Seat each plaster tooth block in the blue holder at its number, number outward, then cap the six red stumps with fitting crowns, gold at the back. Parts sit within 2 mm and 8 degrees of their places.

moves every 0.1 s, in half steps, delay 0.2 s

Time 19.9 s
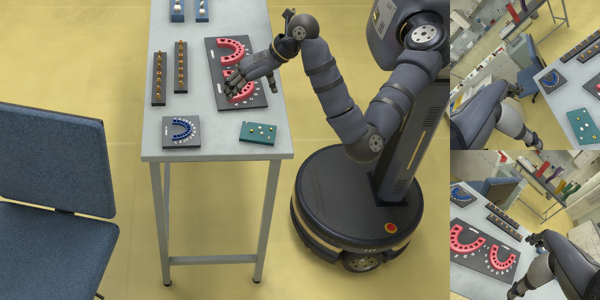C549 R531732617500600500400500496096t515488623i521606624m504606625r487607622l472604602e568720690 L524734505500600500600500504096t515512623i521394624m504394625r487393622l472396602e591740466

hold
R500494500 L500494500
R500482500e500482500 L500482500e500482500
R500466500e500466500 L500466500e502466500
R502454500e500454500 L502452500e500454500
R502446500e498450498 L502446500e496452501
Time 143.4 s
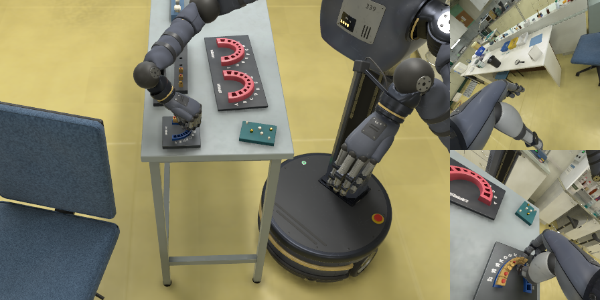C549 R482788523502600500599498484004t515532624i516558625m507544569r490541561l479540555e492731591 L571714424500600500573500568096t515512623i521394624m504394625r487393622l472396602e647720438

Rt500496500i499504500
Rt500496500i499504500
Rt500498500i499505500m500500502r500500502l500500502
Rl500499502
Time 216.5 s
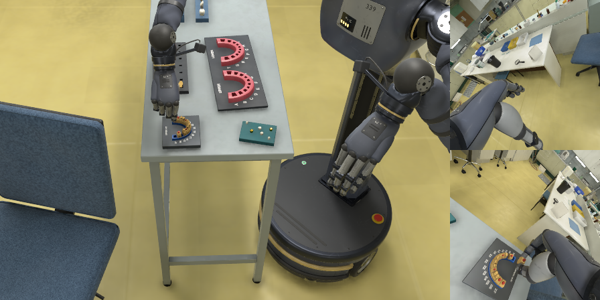C549 R471774519500600503511503401003t515533624i516559625m507544568r490541561l478540555e485696614 L571714424500600500573500568096t515512623i521394624m504394625r487393622l472396602e647720438

R501530496
R500518500
hold
hold
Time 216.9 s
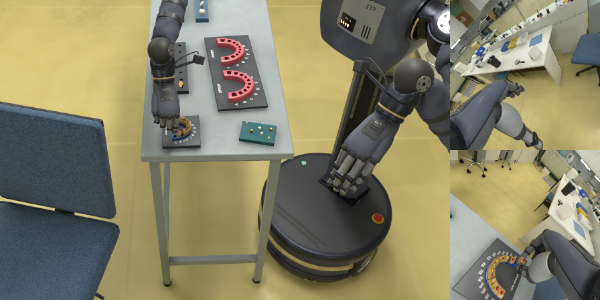C549 R471781516500600503515503401003t515533624i516559625m507544568r490541561l478540555e484700608 L571714424500600500573500568096t515512623i521394624m504394625r487393622l472396602e647720438

hold
R500506502496502501500
R500514502492502501500
R502516502
R502514500
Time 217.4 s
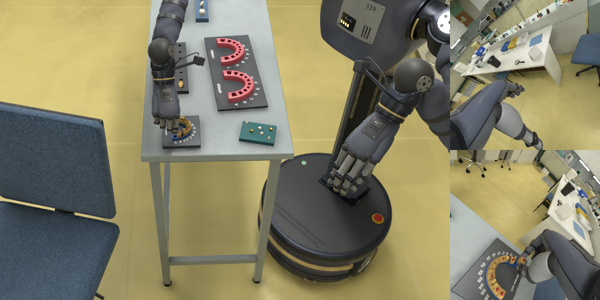C549 R471782515500600502514502401003t515533624i516559625m507544568r490541561l478540555e485701608 L571714424500600500573500568096t515512623i521394624m504394625r487393622l472396602e647720438

R502512498
R502508498
Rt499503499m500500501l501500501
hold
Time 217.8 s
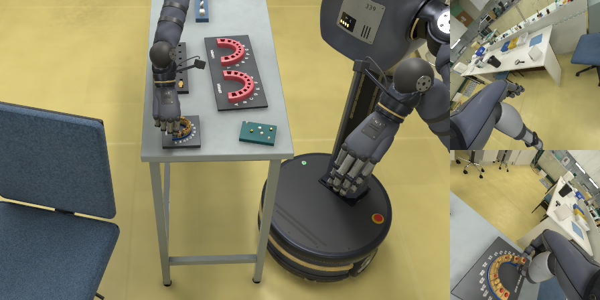C549 R472785515500600500514500401003t515533624i516559625m507544568r490541561l478540555e485703608 L571714424500600500573500568096t515512623i521394624m504394625r487393622l472396602e647720438

hold
R500502502
R500504500
R500504500
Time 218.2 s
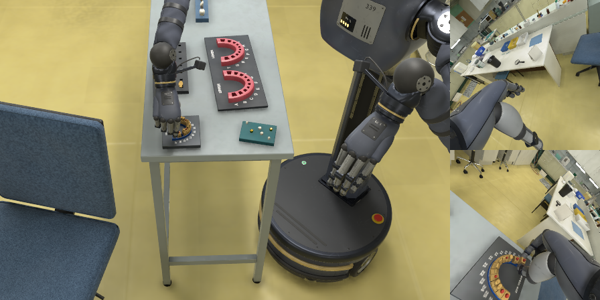C549 R472785515500600500514500401003t514533624i516559625m507544569r490541561l479540556e485703608 L571714424500600500573500568096t515512623i521394624m504394625r487393622l472396602e647720438

R502504500
hold
hold
hold
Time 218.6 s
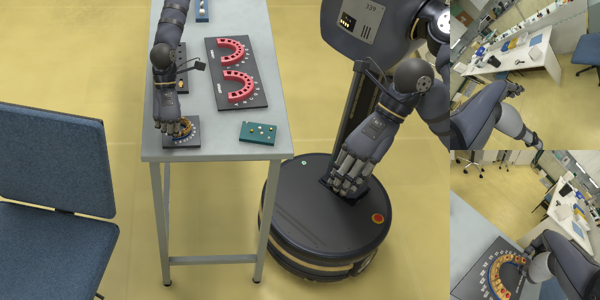C549 R472786515500600500514500401003t514533624i516559625m507544569r490541561l479540556e485704608 L571714424500600500573500568096t515512623i521394624m504394625r487393622l472396602e647720438

R500496500
R500488500
R498482500
R500478500e499486504
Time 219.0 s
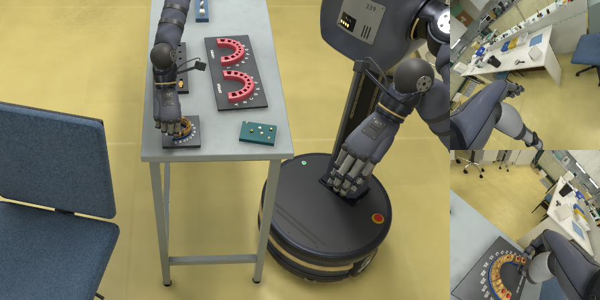C549 R472786516500600500514500401003t514533624i516559625m507544569r490541561l479540556e485704608 L571714424500600500573500568096t515512623i521394624m504394625r487393622l472396602e647720438

R500482500t501503500e500488502
R500488500e500492502
Re500496500
hold
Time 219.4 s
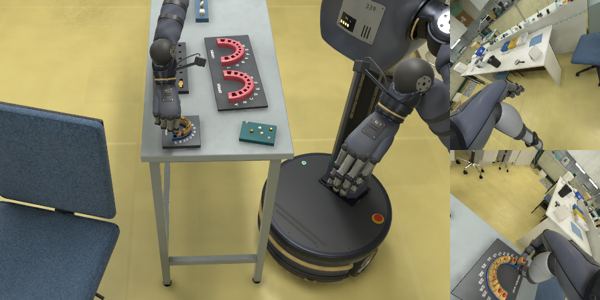C549 R472782515500600500514500401003t514533624i516559625m507544569r490542561l479540556e485702609 L571714424500600500573500568096t515512623i521394624m504394625r487393622l472396602e647720438

hold
hold
R500504498504504499500
R500512498509508497500
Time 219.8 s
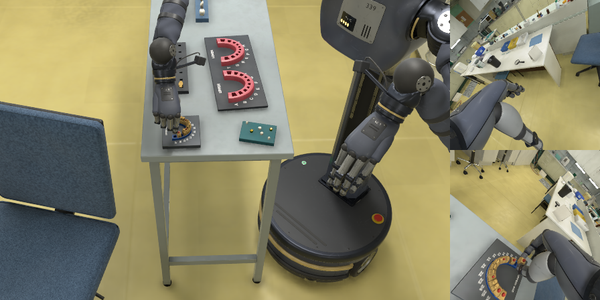C549 R472782516500600500514500401003t515533624i516559625m507544569r490541561l479540556e485701609 L571714424500600500573500568096t515512623i521394624m504394625r487393622l472396602e648720438

R500514498
R500514500
R500510502
R502506500
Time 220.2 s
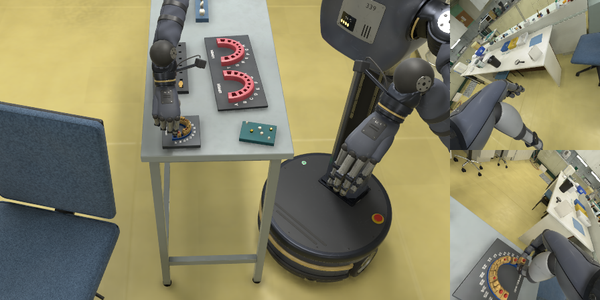C549 R472783515501600503510503401003t515533624i516559625m507544569r490541561l479540556e484701607 L571714424500600500573500568096t515512623i521394624m504394625r487393622l472396602e648720438

R502504500
hold
hold
hold
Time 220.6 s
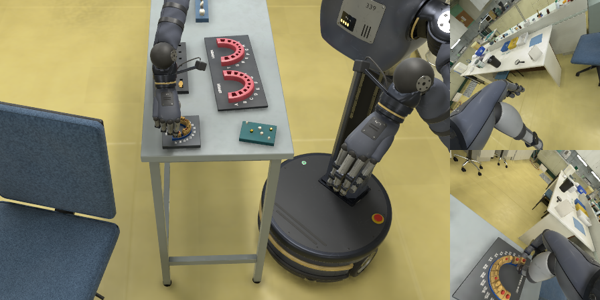C549 R472785515501600503510503401003t515533624i516559625m507544569r490542561l479540556e484702606 L571714424500600500573500568096t515512623i521394624m504394625r487393622l472396602e648720438

hold
R500502500
R500504500
R500504500t501504499i500498500
R500504500
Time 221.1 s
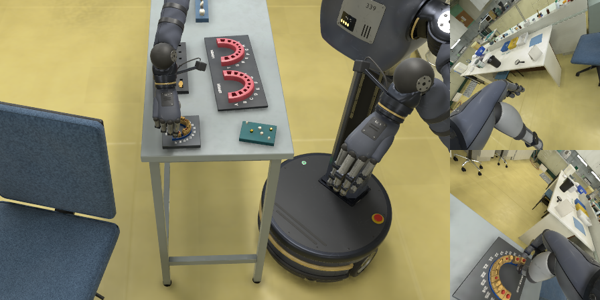C549 R472786515501600503510503401003t515533624i516559625m507544569r490541561l479540556e484702606 L571714424500600500573500568096t515512623i521394624m504394625r487393622l472396602e648720438

hold
Rt501504499i501495499
hold
hold
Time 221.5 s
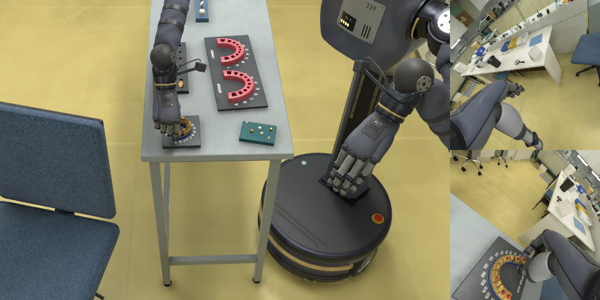C549 R472786515501600503510503401003t515534624i515560626m507544569r490541561l479540556e485702606 L571714424500600500573500568096t515512623i521394624m504394625r487393622l472396602e648720438

R500492500
R500486500
R500482500
R500482500
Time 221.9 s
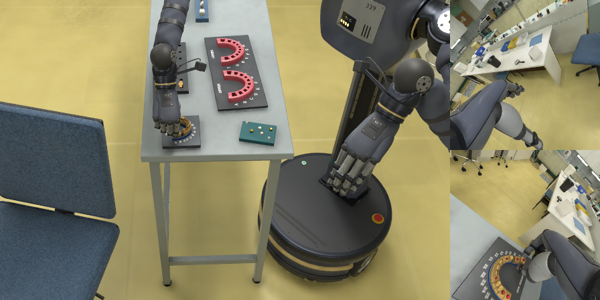C549 R472785515501600503510503401003t516534624i516559626m507544569r490541561l479540556e485702606 L571714424500600500573500568096t515512623i521394624m504394625r487393622l472396602e648720438

R500484500
R500488500
hold
hold
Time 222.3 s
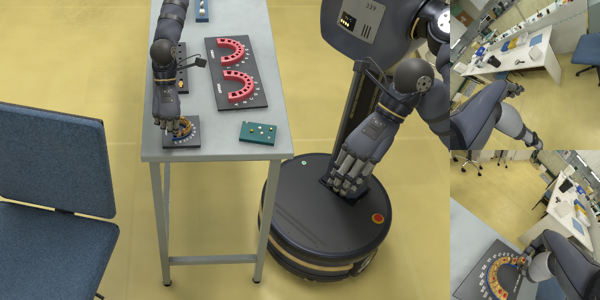C549 R472782515501600503510503401003t516534624i516559626m507544569r490541561l479540556e484701607 L571714424500600500573500568096t515512623i521394624m504394625r487393622l472396602e648720438

hold
R500506502494496499500
R497512504486494498500
R497514506488496498500
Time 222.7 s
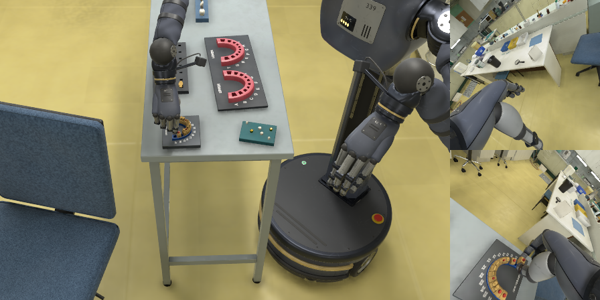C549 R472781515501600503511503401003t516534624i516559626m507544569r490542561l479540556e484700607 L571714424500600500573500568096t515512623i521394624m504394625r487393622l472396602e648720438

R497514504
R500510500
R502506498
R502504498
